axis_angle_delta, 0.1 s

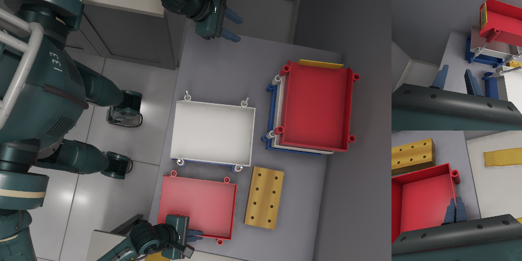R 491 -280 24, 64 4 -77, 7 -100 0, 2. L 486 277 202, 72 2 -69, 4 -100 0, 40. Base. Camera 453 -116 1100, -2 12 -99, 98 19 0

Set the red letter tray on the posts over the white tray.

right position: 0.0 0.0 2.5; rotation: 0.91 0.02 0.42 0.1; gripper: 0.0
left position: 0.0 0.0 0.0
base: 0.0 0.0 0.0
